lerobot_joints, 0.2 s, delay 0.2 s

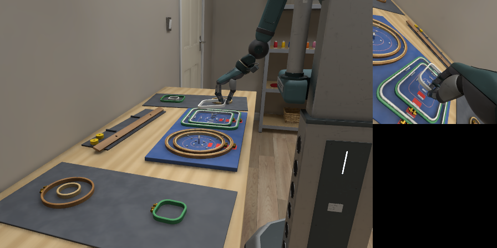R joints -88 20 143 -20 0, 61 403 100, 0 0 -100, 4 100 0, 0, tips 15 40 124, 21 55 125, 4 55 125. Torso joints 649. Base. Camera -1055 344 400, 92 18 -34, 19 -98 0
{"j1.pos": -87.7, "j2.pos": 20.2, "j3.pos": 143.2, "j4.pos": -20.3, "j5.pos": 0.1, "grip.pos": 0, "thumb_x.pos": 15.3, "thumb_y.pos": 40.2, "thumb_z.pos": 124.1, "index_x.pos": 20.5, "index_y.pos": 54.9, "index_z.pos": 125.4, "middle_x.pos": 4.3, "middle_y.pos": 55.1, "middle_z.pos": 125.2, "t1.pos": 648.7, "forward.pos": 0.0, "left.pos": 0.0, "turn_left.pos": 0.0}

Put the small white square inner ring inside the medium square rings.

{"j1.pos": -87.5, "j2.pos": 28.4, "j3.pos": 141.8, "j4.pos": -27.5, "j5.pos": -0.8, "grip.pos": 0, "thumb_x.pos": 17.5, "thumb_y.pos": 55.2, "thumb_z.pos": 118.4, "index_x.pos": 19.9, "index_y.pos": 42.9, "index_z.pos": 120.5, "middle_x.pos": 4.7, "middle_y.pos": 49.4, "middle_z.pos": 122.1, "t1.pos": 648.7, "forward.pos": 0.0, "left.pos": 0.0, "turn_left.pos": 0.0}
